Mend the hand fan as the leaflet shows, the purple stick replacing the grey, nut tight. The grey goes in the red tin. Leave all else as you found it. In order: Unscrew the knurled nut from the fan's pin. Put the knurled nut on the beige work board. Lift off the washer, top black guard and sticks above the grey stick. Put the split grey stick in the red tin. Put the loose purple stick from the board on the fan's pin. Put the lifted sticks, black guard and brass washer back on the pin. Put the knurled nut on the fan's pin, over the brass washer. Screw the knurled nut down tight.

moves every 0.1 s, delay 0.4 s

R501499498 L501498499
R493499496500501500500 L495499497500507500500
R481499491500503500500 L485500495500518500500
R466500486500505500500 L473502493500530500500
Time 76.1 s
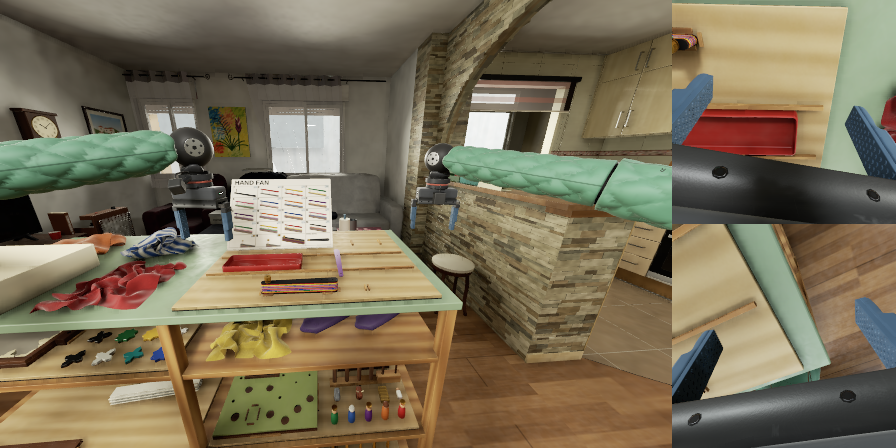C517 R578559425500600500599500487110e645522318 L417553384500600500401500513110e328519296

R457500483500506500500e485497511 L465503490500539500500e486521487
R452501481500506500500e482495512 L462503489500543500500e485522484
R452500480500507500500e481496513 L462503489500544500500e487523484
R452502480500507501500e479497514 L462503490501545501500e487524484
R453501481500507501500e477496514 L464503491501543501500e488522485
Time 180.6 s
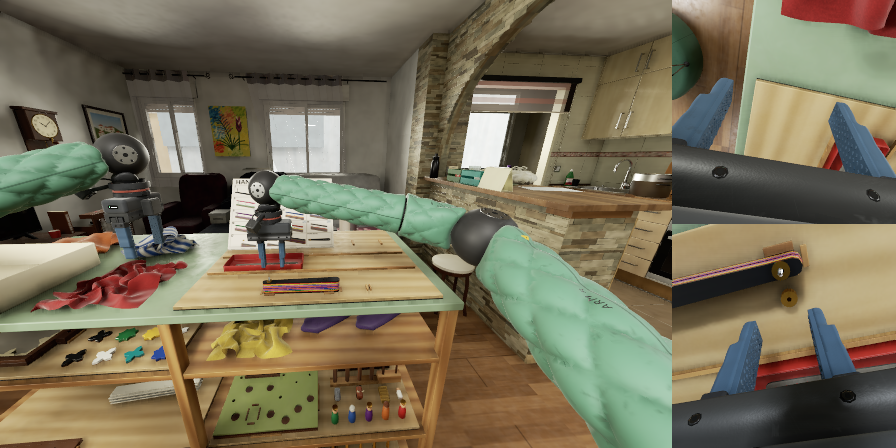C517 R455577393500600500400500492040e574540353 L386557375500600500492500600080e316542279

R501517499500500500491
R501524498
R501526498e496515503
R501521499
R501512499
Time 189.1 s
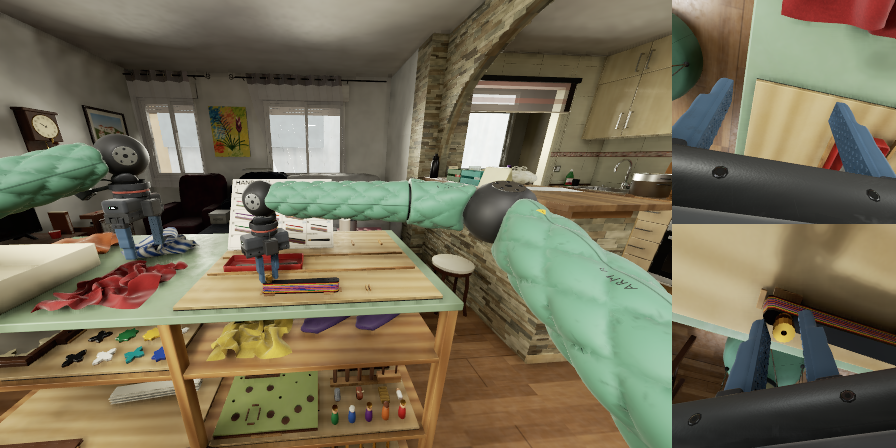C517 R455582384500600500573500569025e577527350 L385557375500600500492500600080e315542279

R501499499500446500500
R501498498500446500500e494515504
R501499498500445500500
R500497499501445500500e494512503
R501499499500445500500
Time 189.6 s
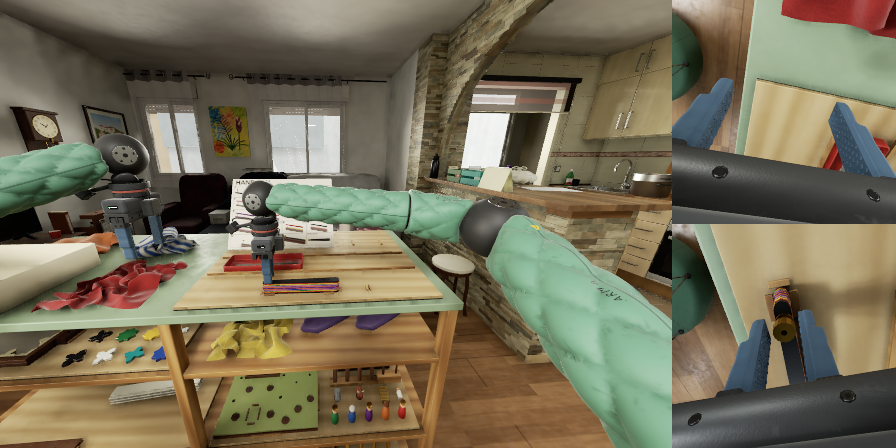C517 R455582384500600500478500597025e577534352 L385557375500600500492500600080e315542279

R501499499500446500500e494513503
R501499499500445500500
R501498499501445500500e493511503
R501498499500444500500
R501498499500449500500e494510502
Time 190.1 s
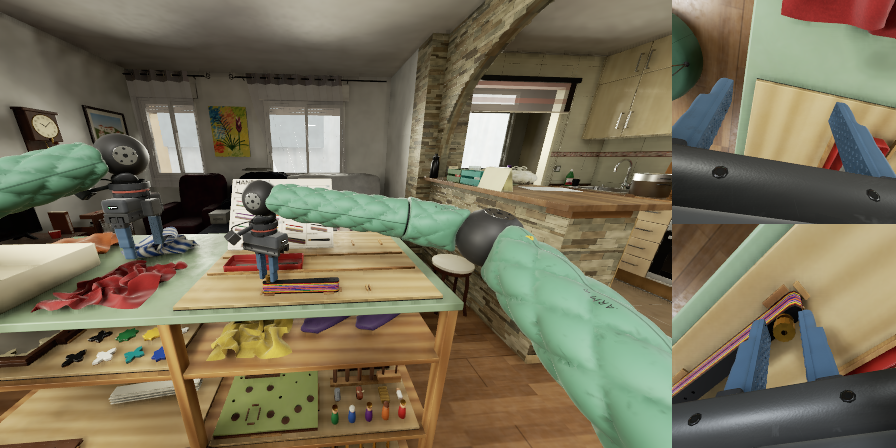C517 R455581384500600500405500530025e577540353 L385557375500600500492500600080e315542279

R501499499500465500500
R501498499500481500500
hold
hold
R500498498501500500500
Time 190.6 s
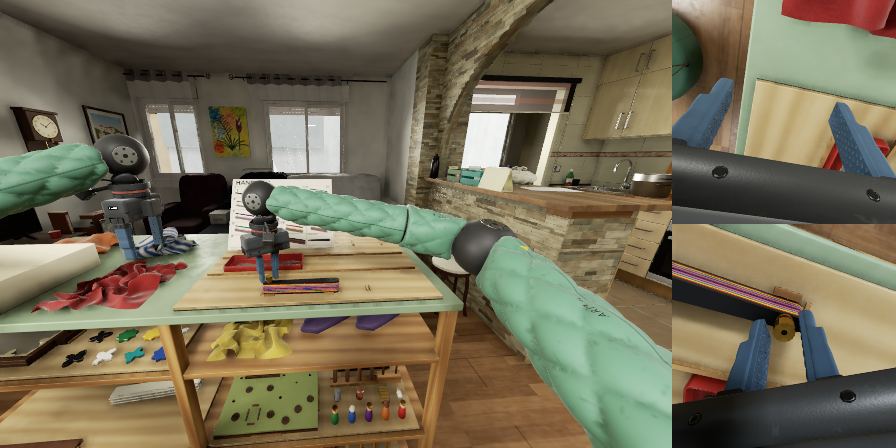C517 R455581384500600500425500434025e576545354 L385557375500600500492500600080e315542279

R501498498501500500475
R501499499500500500500
R501499499
hold
hold
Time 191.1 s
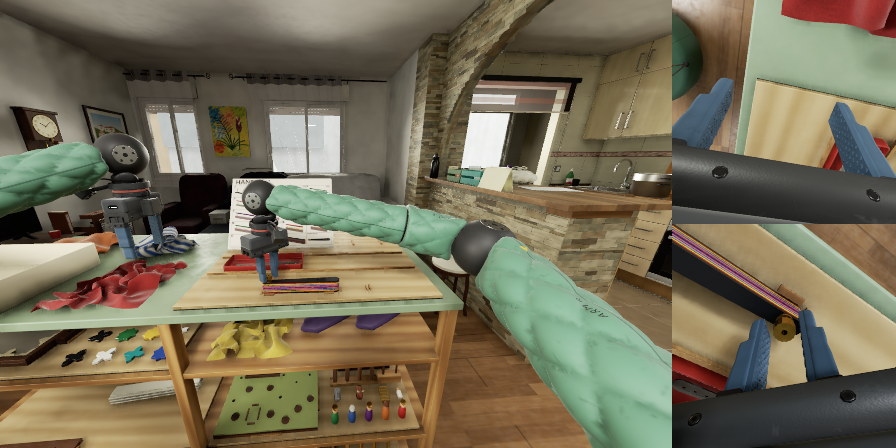C517 R455581384500600501437501422025e576545354 L385557375500600500492500600080e315542279

hold
R501499499500523500500
R501499499500546501500e496496500
R501499499500554500500
R501499499500554500500
R500499499500554500500e497494499
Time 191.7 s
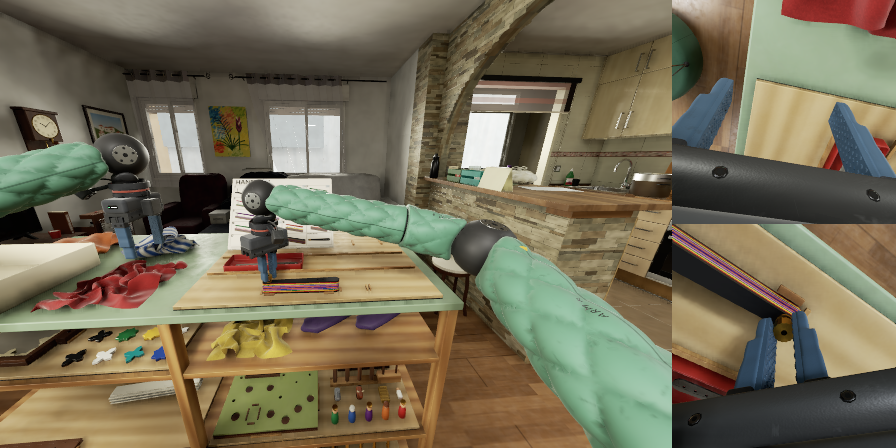C517 R455581384500600500437500422015e576545354 L385557375500600500492500600080e315542279

R501499499500555500500
R501499499501555500500
R501499499501555500500e496493499
R501499499500555500500
R501499499500555500500e495492499
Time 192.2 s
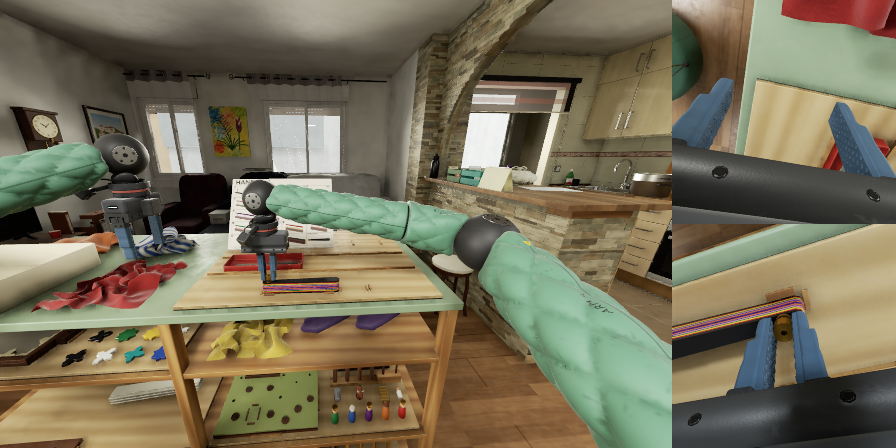C517 R455581384500600500400500508015e577541354 L385557375500600500492500600080e315542279

R501499499500555500500
R501499499500555500500e495490498
R501499499500555500500
R501499499500556500500e495490498
R501499498500555500500
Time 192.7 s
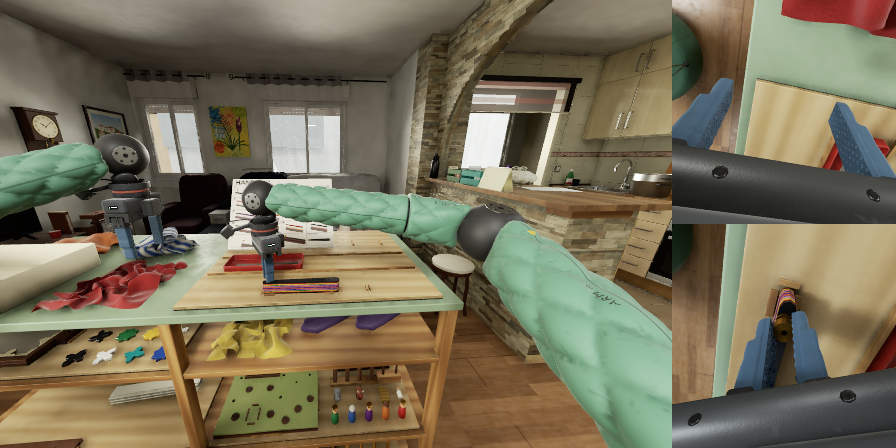C517 R455581384500600500456500590015e577536352 L385557375500600500492500600080e315542279

R501499498500555500500e493490498
R501499499500555500500
R501499499500555500500e493488497
R501499499501556500500
R501499498501554500500e493487496
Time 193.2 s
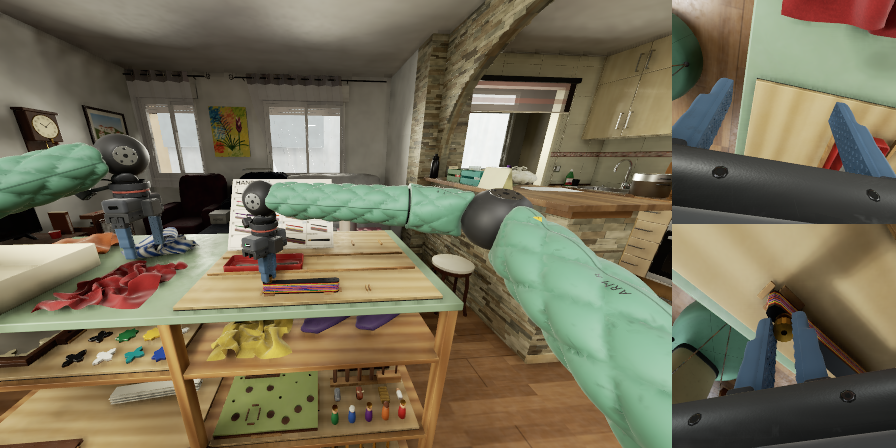C517 R455581384500600500555500583015e577529351 L385557375500600500492500600080e315542279

R501499499500554500500
R501499499500554500500e491486496
R501499499500555500500
R501499498500554500500e490484494
R501499498500554500500
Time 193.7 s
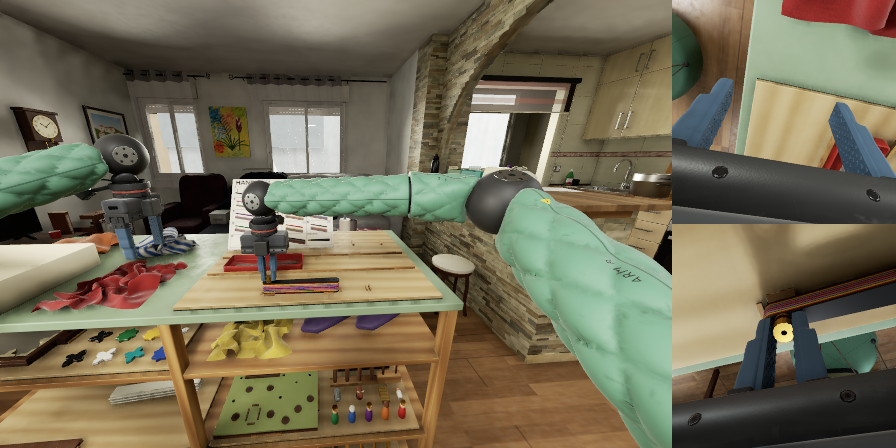C517 R455581384500600500600500493015e576519348 L385557375500600500492500600080e315542279

R501499499501552500500e488484494
R501499499500536500500
R501499499500519500510
R501499499500507500500
hold
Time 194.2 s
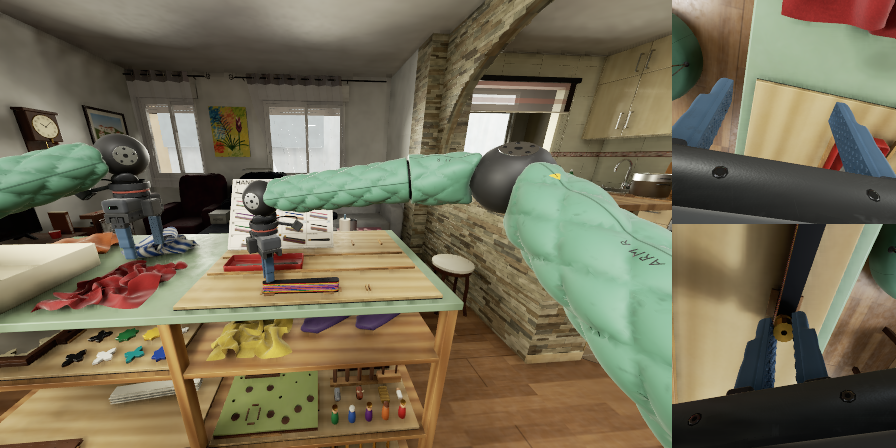C517 R455581384500600500536500407015e574506343 L385557375500600500492500600080e315542279

hold
hold
hold
R501498499500477500500e496512506
R501499499500454500500
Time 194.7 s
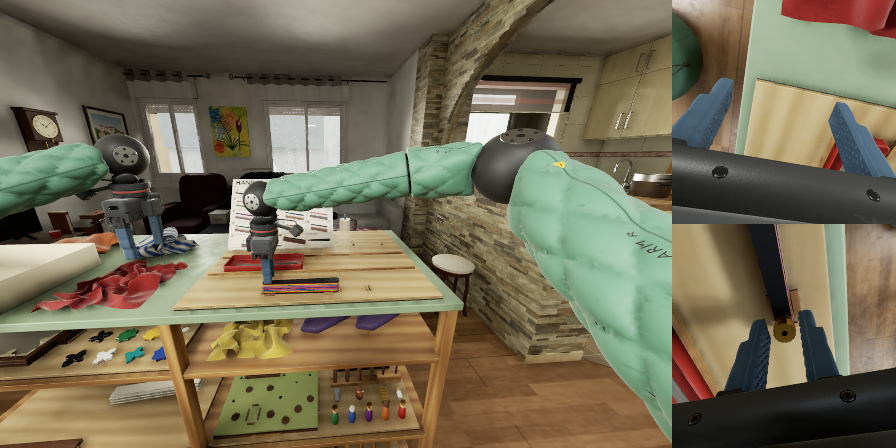C517 R455582384500600500510500401025e573505342 L385557375500600500492500600080e315542279

R501499499500445500500
R501498499501445500500e499527512
R501498499501445500500e498523510
R500498498500446500500
R501499498500445500500e496523509
R501499499500446500500
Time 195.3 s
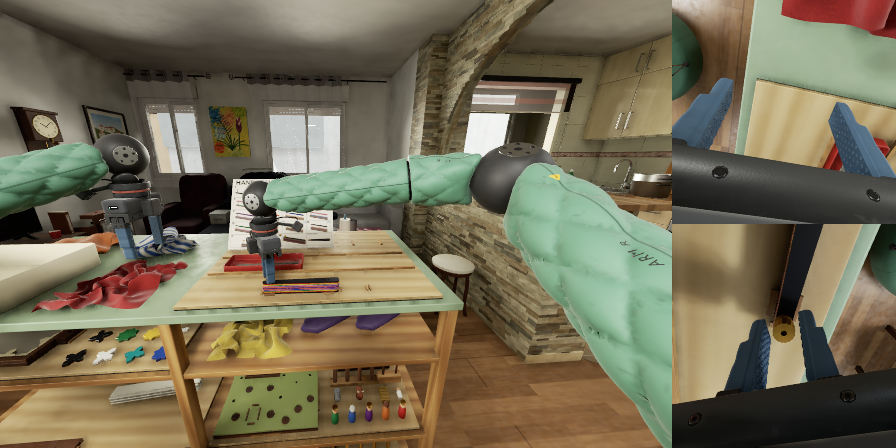C517 R455582384500600500560500420025e575511345 L385557375500600500492500600080e315542279

R501498499500445500500e495521508
R501499499500444500500
R501499498500444500500e494520507
R501499499500446500500
R500498499500446500500e493518506
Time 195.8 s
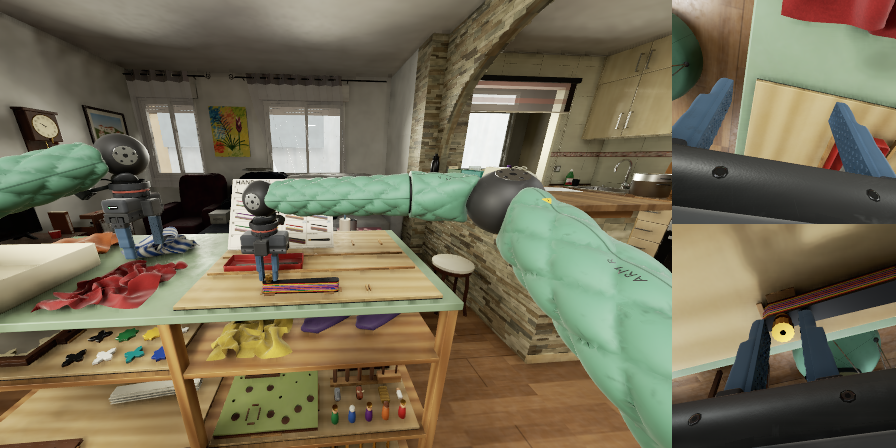C517 R455581384500600500598500522025e577523349 L385557375500600500492500600080e315542279

R500499499501446500500
R501498498501444500500e494516505
R501499498500446499500
R501498499500444500500e494515504
R501499499500445500500
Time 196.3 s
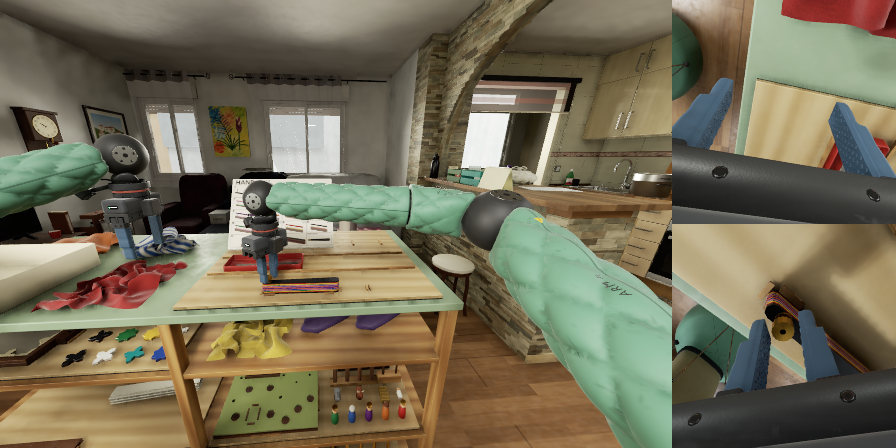C517 R455581384500600500529500596025e577532351 L385557375500600500492500600080e315542279

R501498499500445500500e493515504
R500498499500445500500
R501499499501446500500e494512503
R501499499501445500500
R501498499500446500500e493512503
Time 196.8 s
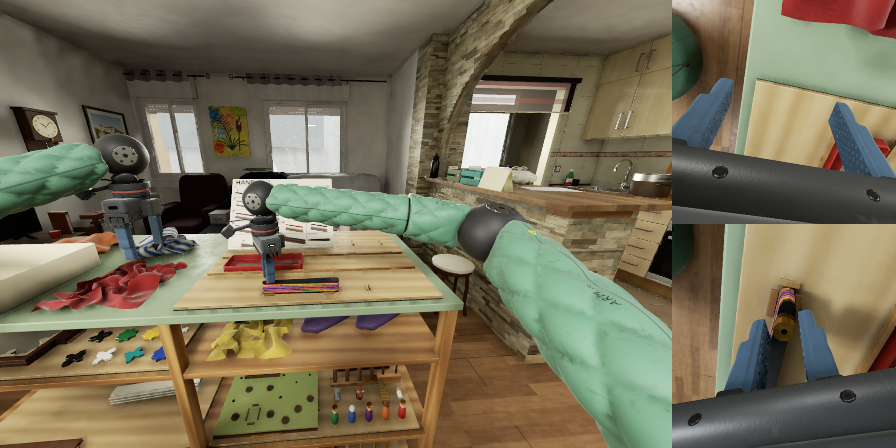C517 R455581384500600500440500580025e577537353 L385557375500600500492500600080e315542279

R501499498500445500500
R501498498500446500500e495510502
R501499499500447500500
R501498499500464500500
R501499499500482500500
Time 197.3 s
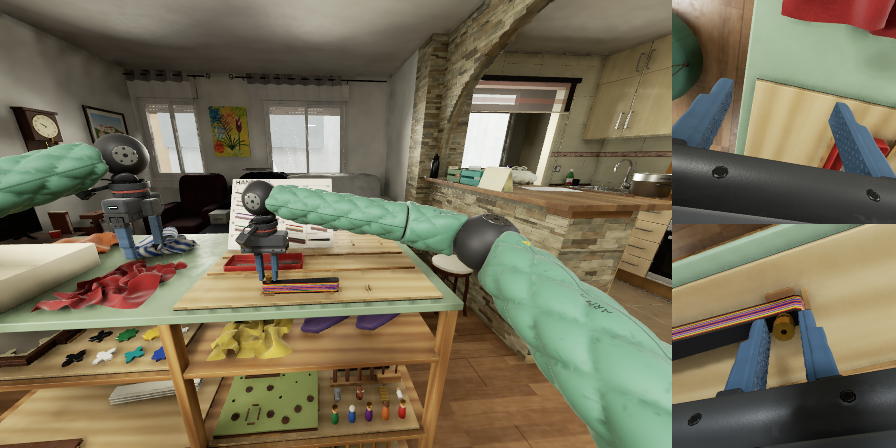C517 R455581384500600500401500489025e576543354 L385557375500600500492500600080e315542279

R500498499500493500500
hold
R501498498
R501499498500500500475
hold
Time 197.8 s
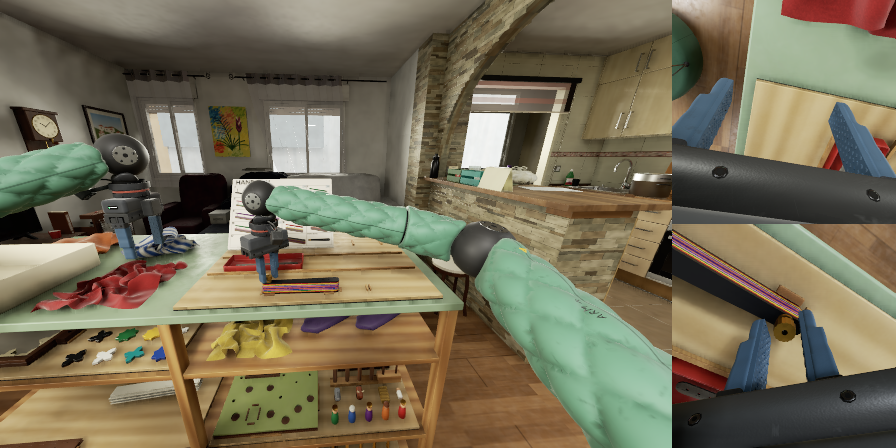C517 R455581384500600500436500423025e576546354 L385557375500600500492500600080e315542279

hold
R501498499
hold
hold
R501498499501523501500e496496500
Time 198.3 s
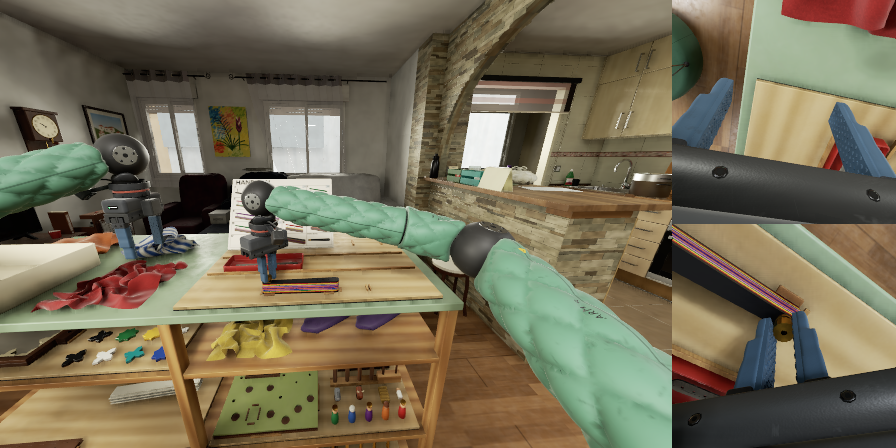C517 R455581384501600500437500422015e576547355 L385557375500600500492500600080e315542279

R501498499501546501500
R501498499500554500500
R501499499500555500500e494495500
R501499499500555500500
R501498499500555500500e496493499
R501498499500556500500
R501498499500555500500e496492499
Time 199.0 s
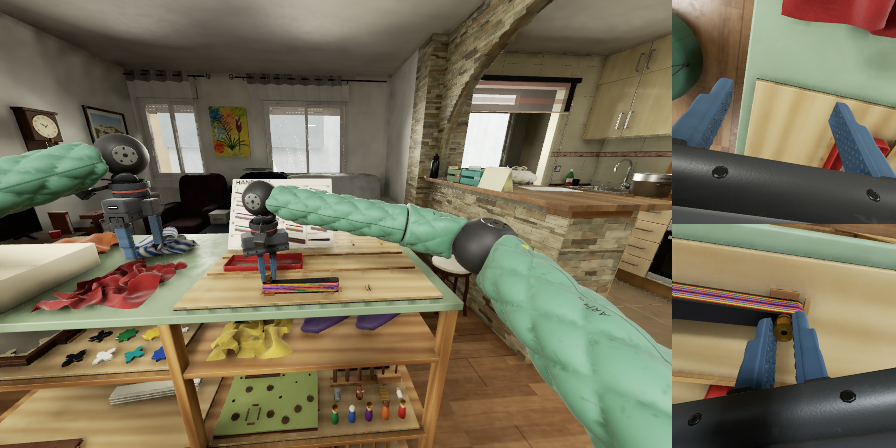C517 R455581384500600500406500467015e576544354 L385557375500600500492500600080e315542279

R501498498500554500500
R501499498500555500500e495492499
R501499499500554500500
R501498499500556500500e495490498
R501499499500555500500
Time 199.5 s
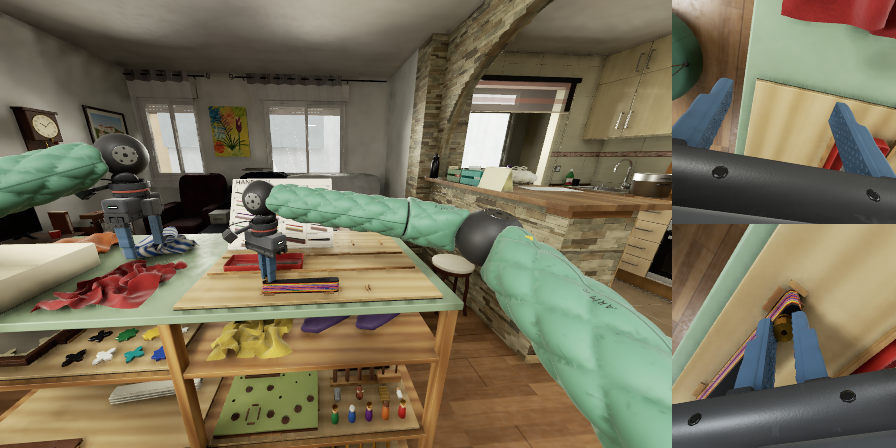C517 R455581384500600500424500565015e577539353 L385557375500600500492500600080e315542279

R501499499500555500500
R501499499500555500500e493489498
R501499499500554500500
R501499499500554500500
R501499499500555500500e493488497
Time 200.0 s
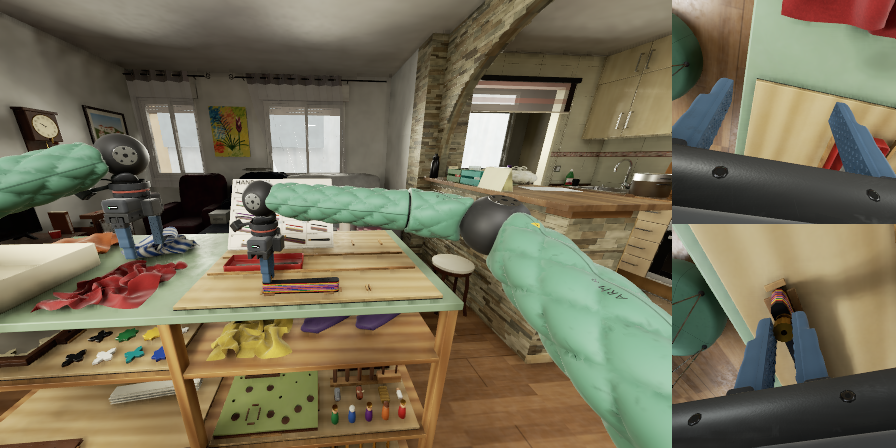C517 R455581384500600500518500598015e577532352 L385557375500600500492500600080e315542279

R501499499500555500500
R501499498500554500500e492488497
R501499498500555500500
R501499498500555500500e491484495
R501499499500554500500
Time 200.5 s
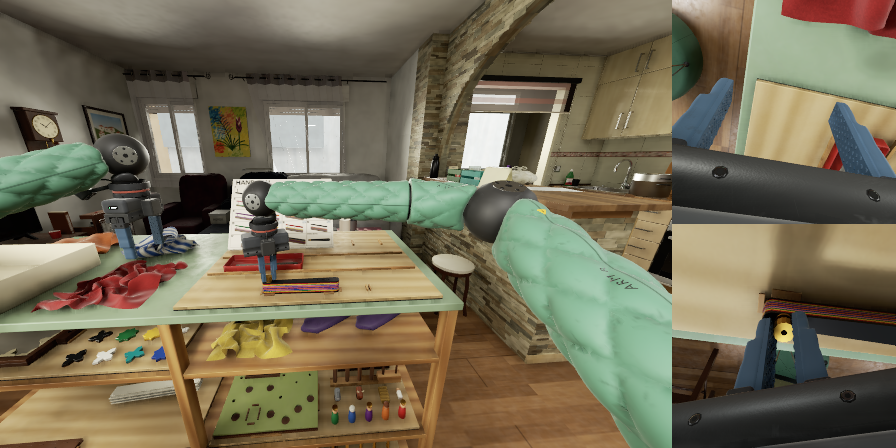C517 R455581384500600500594500534015e577524349 L385557375500600500492500600080e315542279

R501499499500556500500
R501499499500555500500e490485494
R501499499500552500500
R501499499501535500500
R501499499501519500510
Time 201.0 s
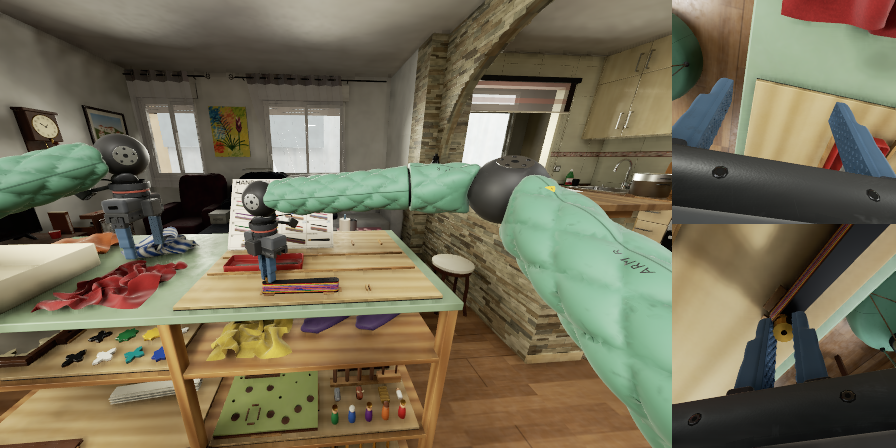C517 R455582384500600500577500436015e575514346 L385557375500600500492500600080e315542279

R501499499500507500500
R501499499500502500500
hold
hold
hold
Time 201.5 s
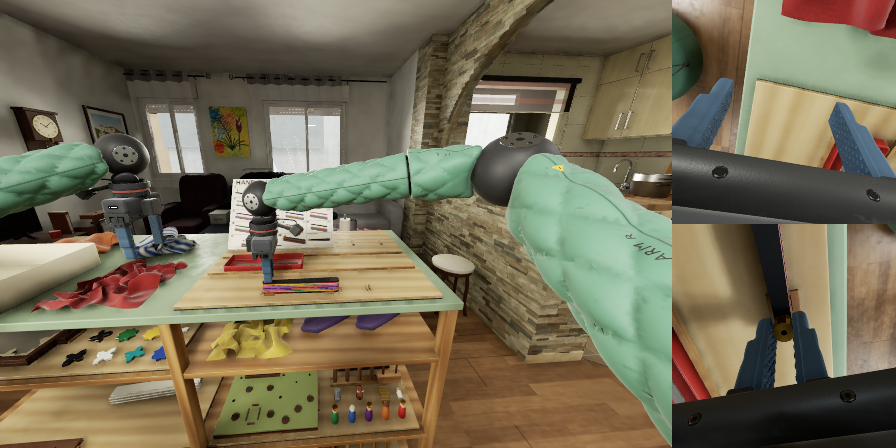C517 R455581384500600500512500401015e574506342 L385557375500600500492500600080e315542279

R501498498500477500500e496511506
R501498499500454500500
R501499499500446500500e500527512
R501499499500445500500
R501498499500446500500e498524510
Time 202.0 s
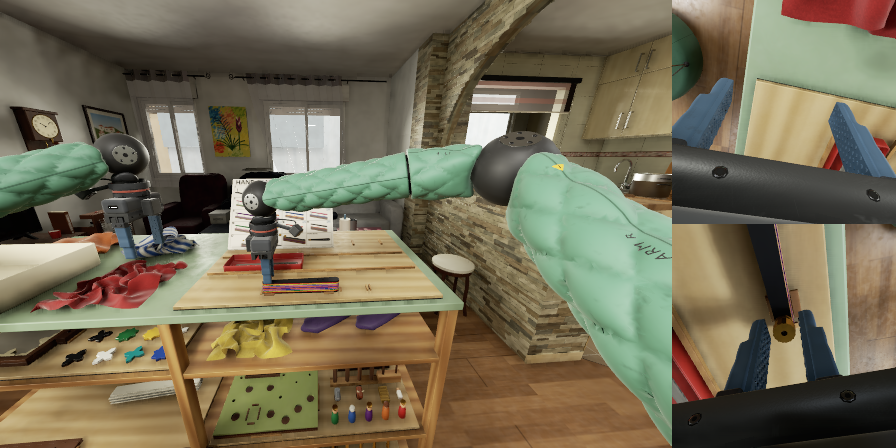C517 R455582384500600500510500401025e573506342 L385557375500600500492500600080e315542279

R501498499500445500500
R500498498500445500500e496523509
R501499499500444500500
R501499499500446500500e496520507
R501499499500446500500
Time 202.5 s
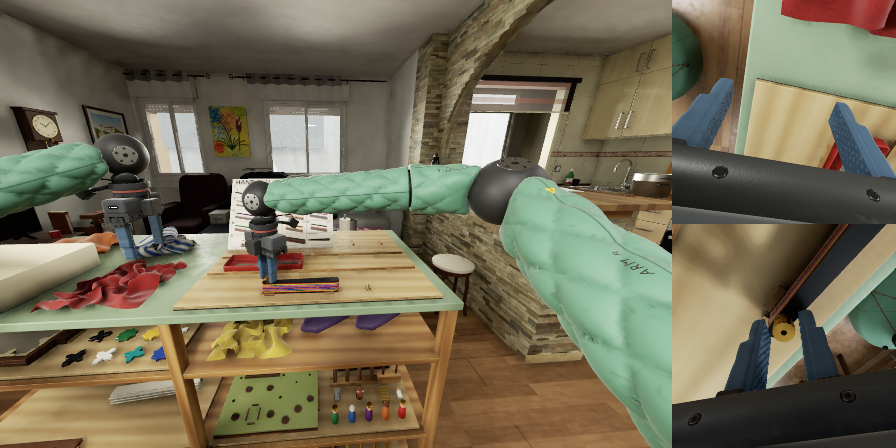C517 R455582384500600500592500461025e576519347 L385557375500600500492500600080e315542279

R500498498500446500500e495518506
R501498499500444500500
R501498499500445500500e494518506
R501499499501445500500
R501499498501445500500e493516505
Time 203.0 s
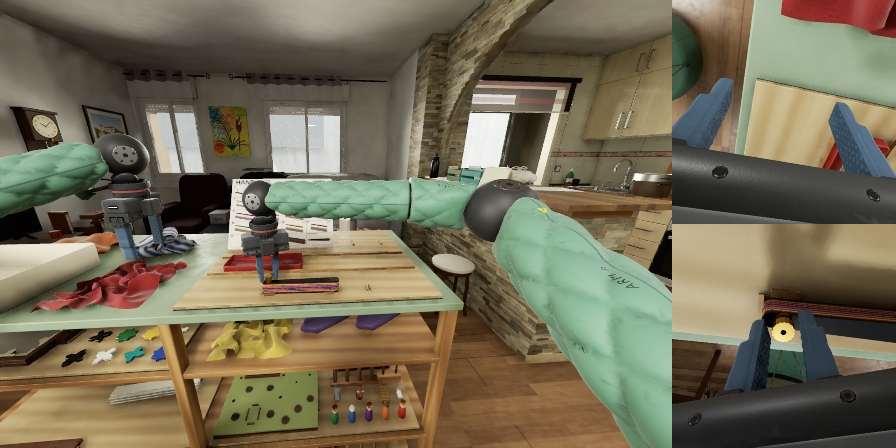C517 R455581384500600500586500551025e577526350 L385557375500600500492500600080e315542279

R501499499500445500500
R500498499500445500500e493515504
R501499499500445500500
R501498498501445500500e495512503
R501499498500445500500
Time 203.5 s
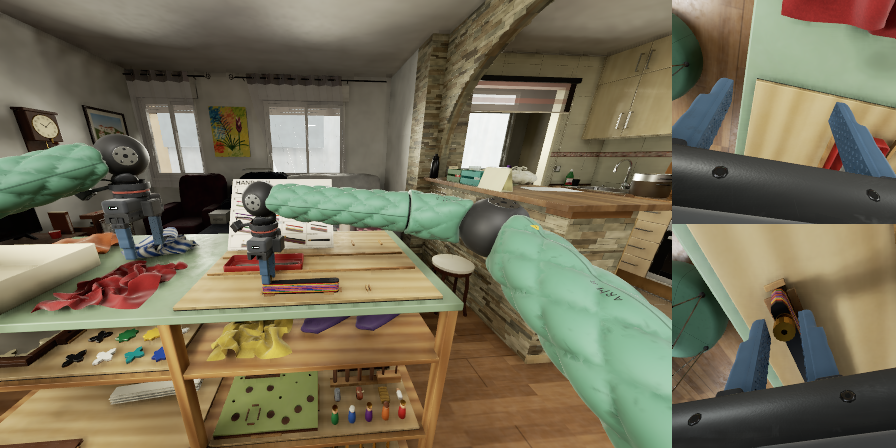C517 R455582384500600500499500600025e577534352 L385557375500600500492500600080e315542279

R501498499500445500500
R501499499500445500500e494513503
R501498499501445500500
R500498499501445500500e494509502
R500499499500445500500
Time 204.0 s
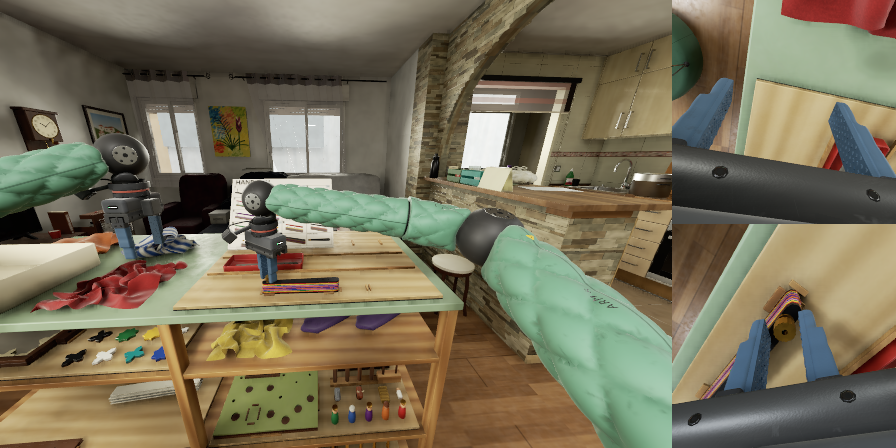C517 R455582384500600500408500540025e577542354 L385557375500600500492500600080e315542279

R501498499500449500500
R501499499500463500500
R501499498500481500500e495503501
R501498498500493500500
hold
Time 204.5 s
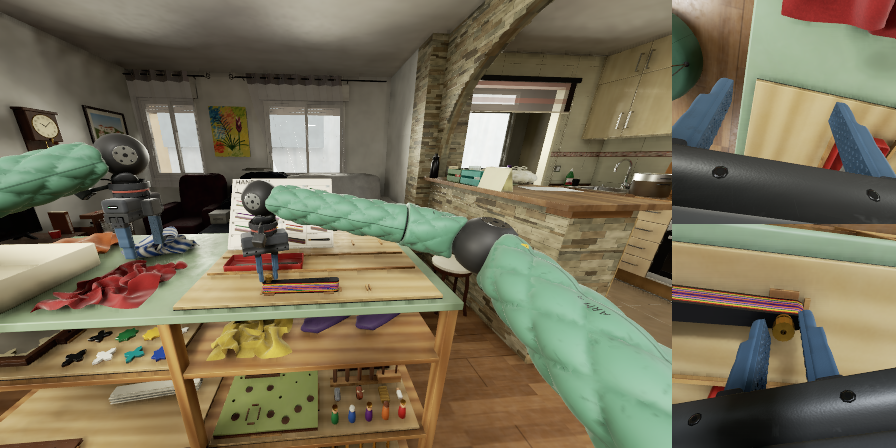C517 R455581384500600500419500442025e576546354 L385557375500600500492500600080e315542279

R501499499500500500500
R501499499500500500475
hold
hold
hold
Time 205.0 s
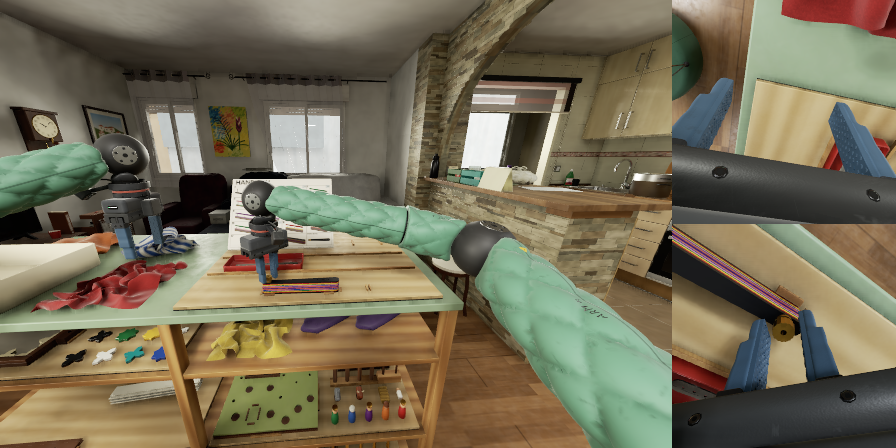C517 R455581384500600500437500422025e576546354 L385557375500600500492500600080e315542279

hold
hold
R501498499500523500500
R501498499500546500500
R501498499501555500500e495496500
R501498499501555500500e497492499
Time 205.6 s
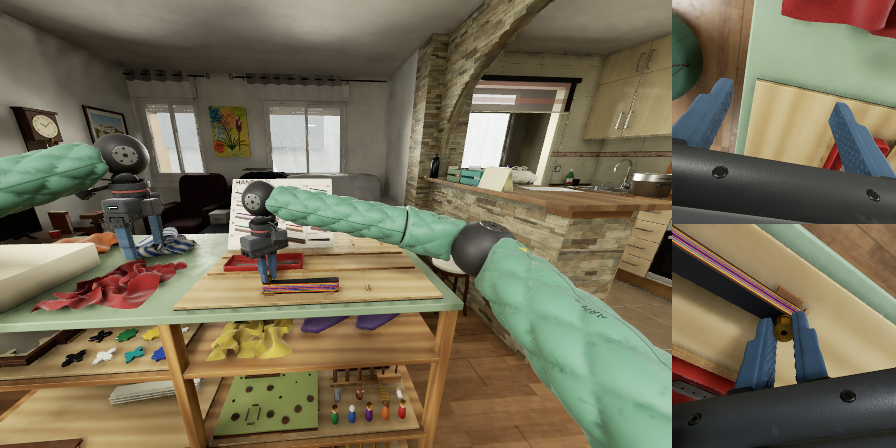C517 R455582384500600500437500422015e576546354 L385557375500600500492500600080e315542279

R501498499500555500500
R501498499500556500500e497494499
R501499499500555500500
R501498498500555500500e495492499
R501498498500556500500
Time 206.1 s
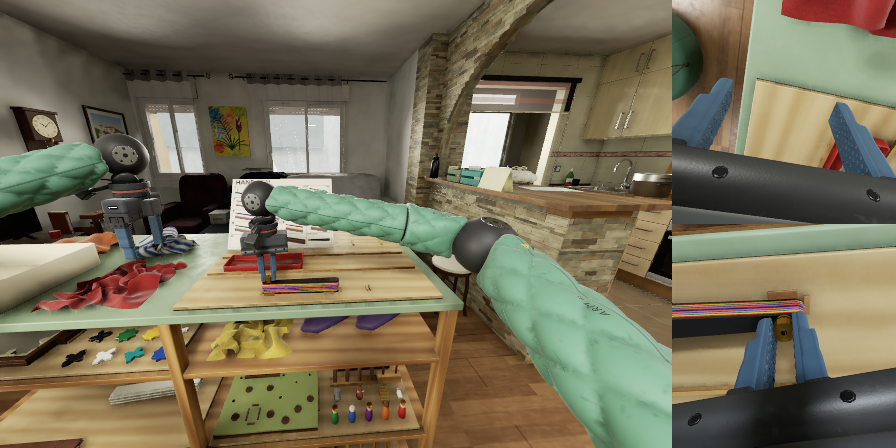C517 R455582384500600500400500497015e577543354 L385557375500600500492500600080e315542279

R501498499500555500500e495492499
R501499499500555500500
R501498499500555500500e493491499
R501498499500556500500
R501499499500554500500e495490498
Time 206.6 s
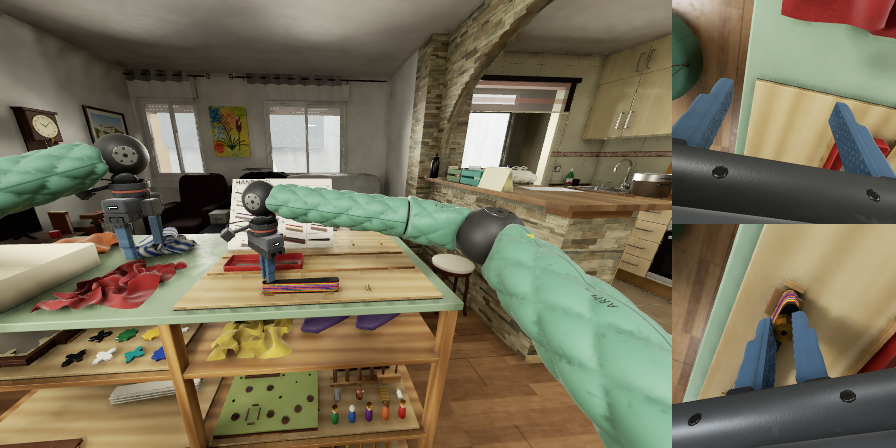C517 R455581384500600500438500579015e577538353 L385557375500600500492500600080e315542279

R501498498500554500500
R501498498500556500500
R501499499500555500500e492490498
R501498499500555500500
R501498499500555500500e492487497
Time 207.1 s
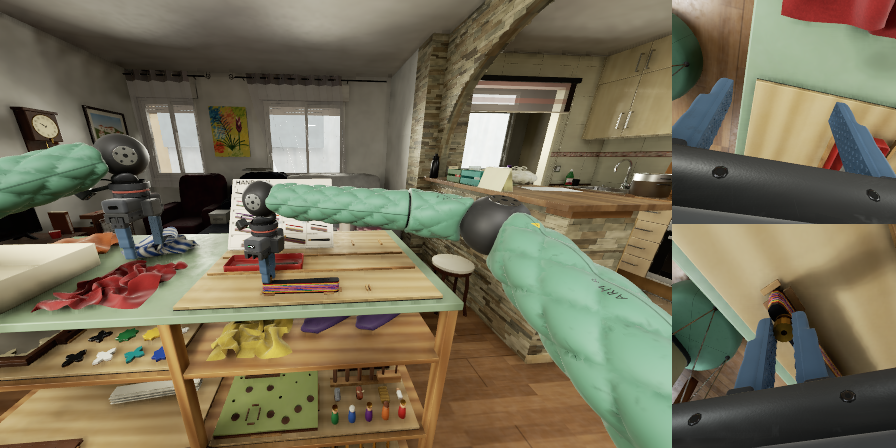C517 R455582384500600500537500593015e577531351 L385557375500600500492500600080e315542279

R501498499500555500500
R500499498500555500500e492487496
R501499499500555500500
R501499499500555500500e491485495
R501499499500554500500
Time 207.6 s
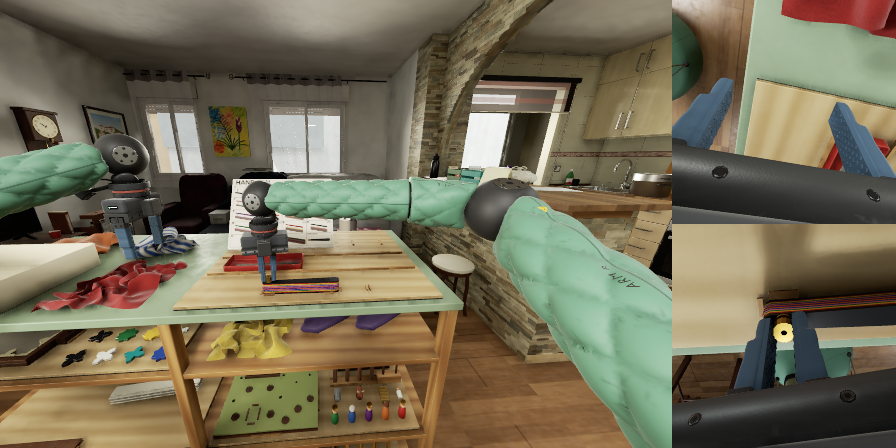C517 R455582384500600500599500515015e577523349 L385557375500600500492500600080e315542279

R501499499500555500500e490485495
R501499499500551500500
R501499499501536500500
R501499498501519500510
R501499499500507500500
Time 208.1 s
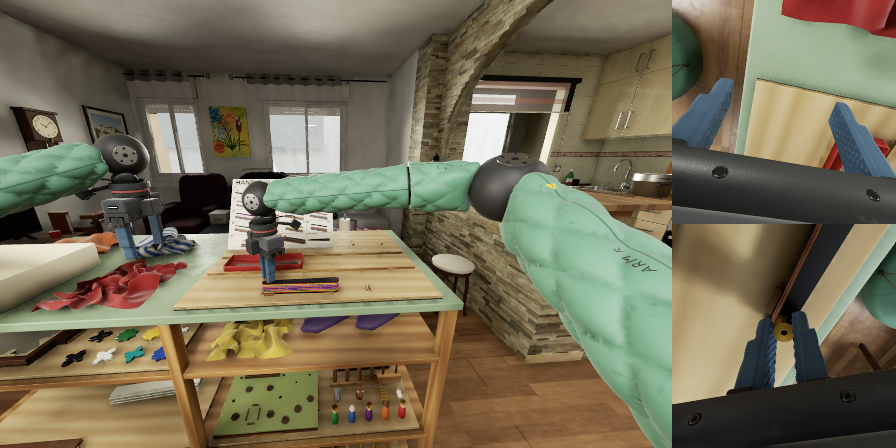C517 R455582384500600500562500422015e575513345 L385557375500600500492500600080e315542279

hold
hold
R500497498
hold
hold
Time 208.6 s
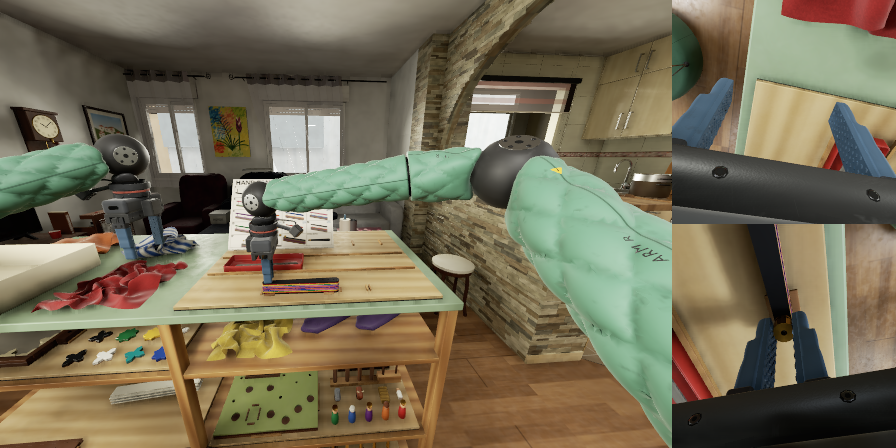C517 R455582384500600500510500401025e574507343 L385557375500600500492500600080e315542279

hold
R501499499500479500500e496511505
R501499499500458500500
R501499499500449500500e500525511
R501499499500449500500
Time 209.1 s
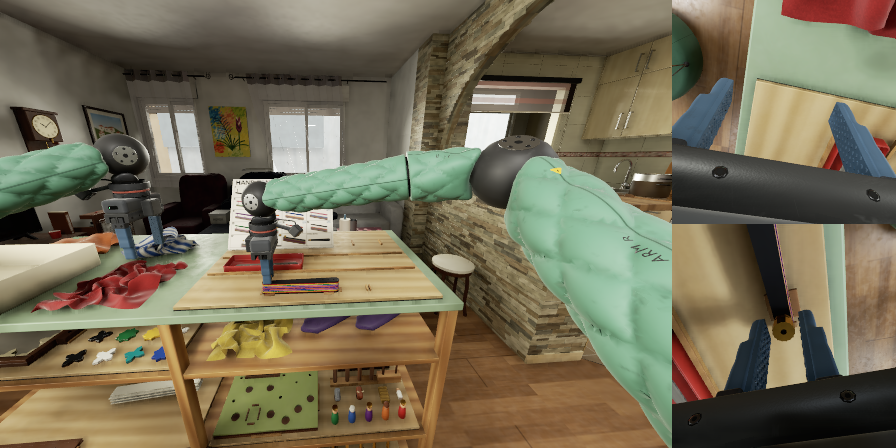C517 R455582384500600500511500401025e574507343 L385557375500600500492500600080e315542279

R501498499500449500500e499523509
R501499499500450500500
R501498498500449500500e497521508
R501499499500450500500
R501498499500450500500e496519507
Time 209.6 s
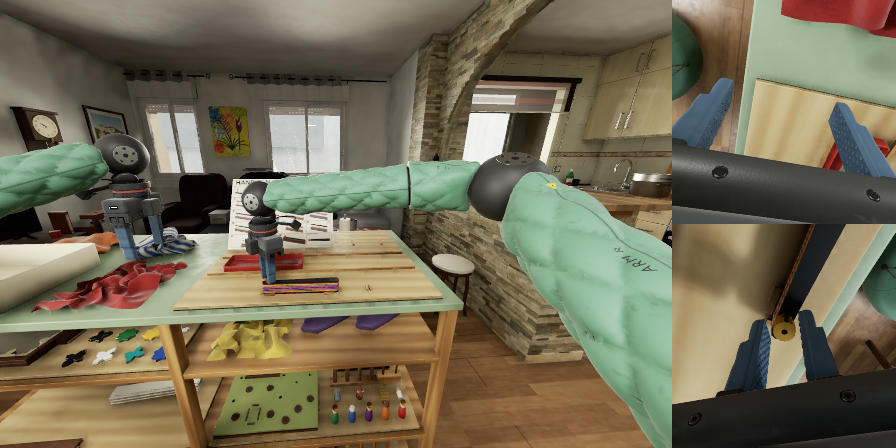C517 R455582384500600500573500432025e575515346 L385557375500600500492500600080e315542279

R501499499500450500500
R501498498500450500500e495518506
R501499499500449500500
R501498499500449500500e494518506
R501499499500449500500
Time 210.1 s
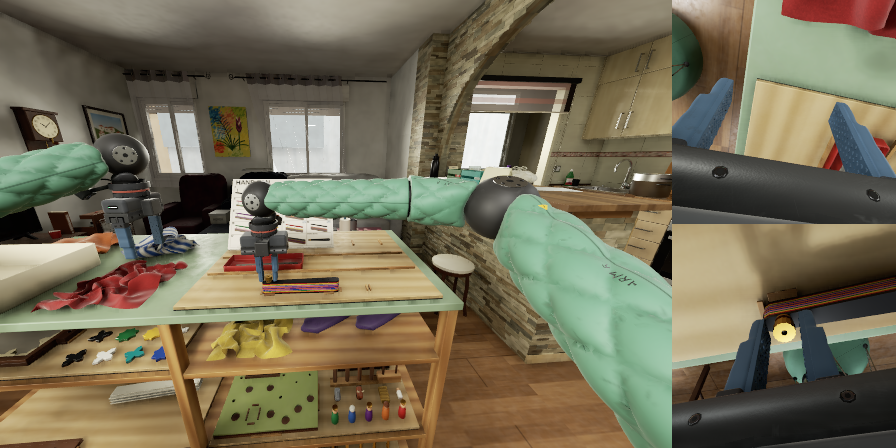C517 R455582384500600500598500520025e577524349 L385557375500600500492500600080e315542279

R501498498500450500500e493515505
R501500498500450500500
R500498499501449500500e493514504
R501499499501449500500
R501498499500449500500e495512503
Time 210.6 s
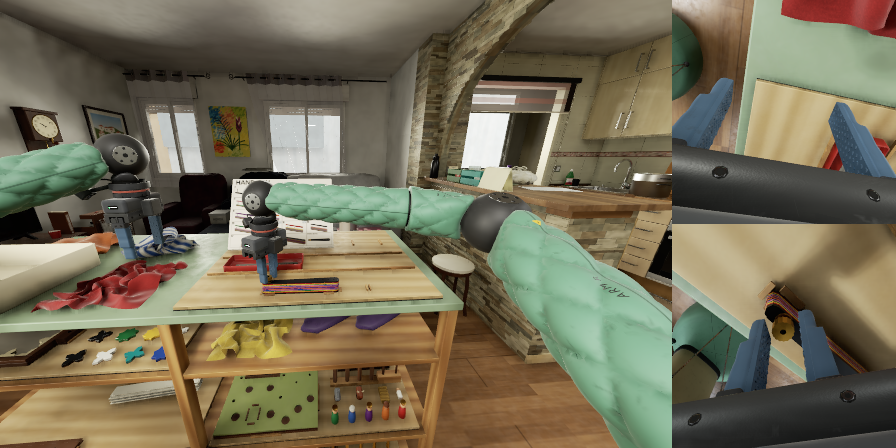C517 R455581384500600500539500592025e577532351 L385557375500600500492500600080e315542279

R501498499500449500500
R501498499500450500500
R501499498500450500500e494512503
R501499499500449500500
R501499499501453500500
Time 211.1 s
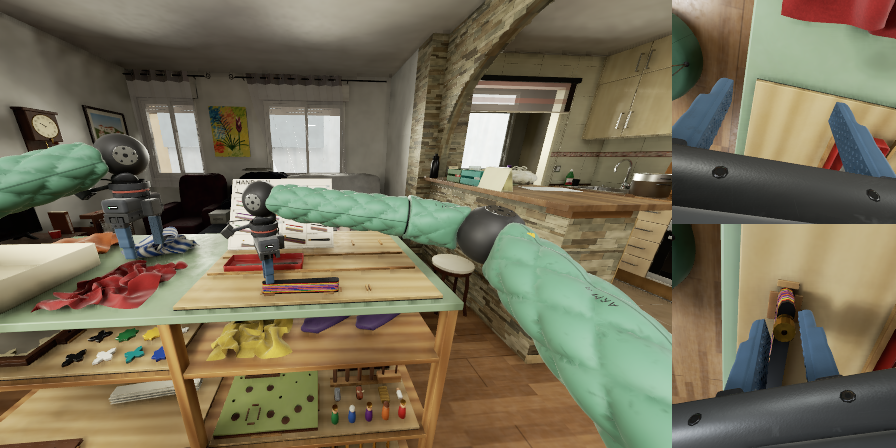C517 R455582384500600500446500584025e577538353 L385557375500600500492500600080e315542279

R501499499500466500500e494508502
R500498499500483500500
R500498499500493500500
hold
hold
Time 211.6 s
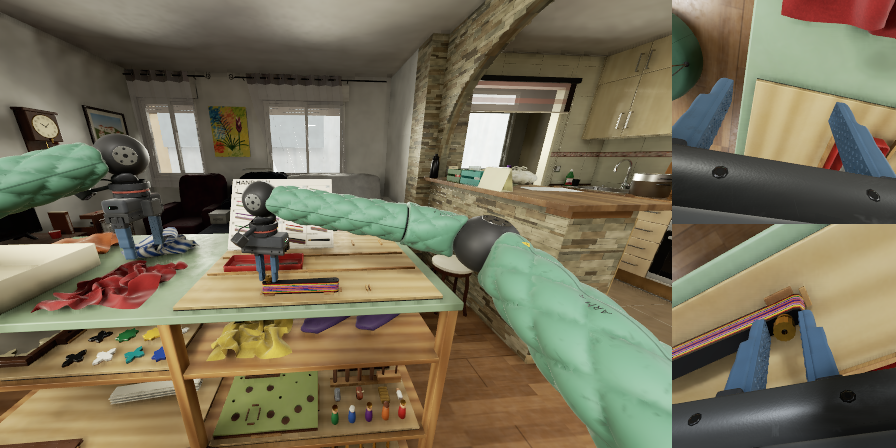C517 R455582384500600500400500500025e577544354 L385557375500600500492500600080e315542279

R501498498501500500475
hold
R501498499
hold
hold
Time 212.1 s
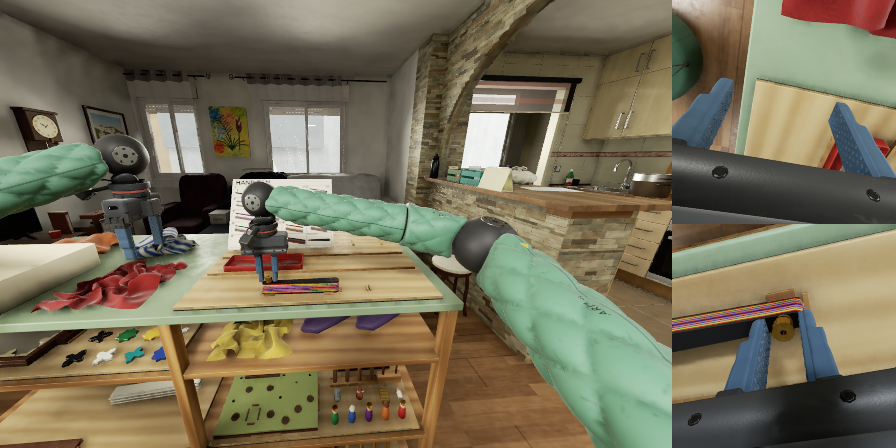C517 R455582384500600500401500490025e576544354 L385557375500600500492500600080e315542279

hold
R501498499500522501500
R501498499500545501500e496497500
R501499499500552500500
R501499498500552500500e496493499
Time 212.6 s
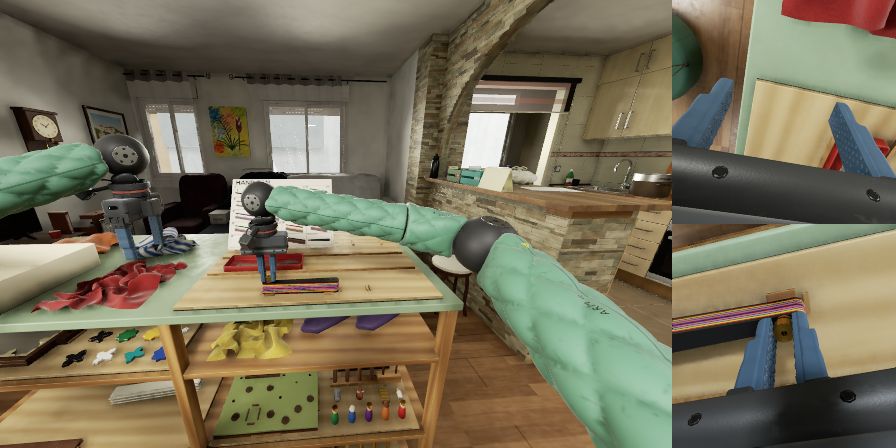C517 R455582384500600500401501490015e576543354 L385557375500600500492500600080e315542279

R501499498500553500500
R501499499500553500500
R501499499500553500500e495493499
R501499499500552500500
R501499499500553500500e494492499
